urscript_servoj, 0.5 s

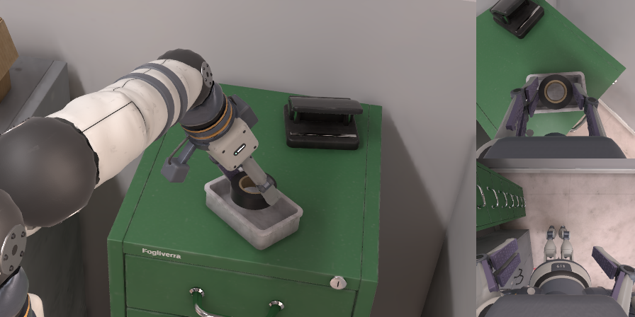R joints 154 8 92 86 -44 -100 84, 280 27 185, 0 0 -100, 0 -100 0, 120. L joints 150 -9 -72 103 74 -49 -47, 400 545 70, 36 38 -85, 72 -69 0, 61. Torso joints 403. Camera 467 -279 736, -9 79 -61, 99 16 6
servoj([2.6936, 0.1310, 1.6114, 1.4962, -0.7663, -1.7473, 1.4578]) # right
rq_move(0) # right
servoj([2.6108, -0.1596, -1.2527, 1.8004, 1.2901, -0.8598, -0.8191]) # left
rq_move(126) # left
set_torso([0.403])

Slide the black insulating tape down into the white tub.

servoj([2.6033, -0.1535, -1.2259, 1.8214, 1.3209, -0.8273, -0.8468]) # left
rq_move(149) # left
